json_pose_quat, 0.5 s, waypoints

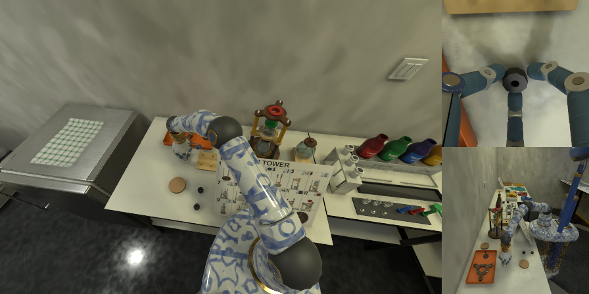R 478 423 20, 0 0 -100, -85 53 0, 30, tips 0 -22 147, 20 12 147, -20 11 147. Base. Head 8 53. Camera 13 162 775, 59 8 -80, 14 -99 0
{"arm": {"position": [0.478, 0.423, 0.020], "rotation": [0.000, 0.484, -0.875, -0.002], "gripper": 0.030, "thumb": [0.000, -0.022, 0.147], "index": [0.020, 0.012, 0.147], "middle": [-0.020, 0.011, 0.147]}, "base": [0.000, 0.000, 0.000], "head": [0.140, 0.927]}

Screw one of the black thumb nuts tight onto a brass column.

{"arm": {"position": [0.478, 0.422, 0.020], "gripper": 0.009, "thumb": [0.000, -0.010, 0.143], "index": [0.007, 0.004, 0.142], "middle": [-0.006, 0.003, 0.141]}}
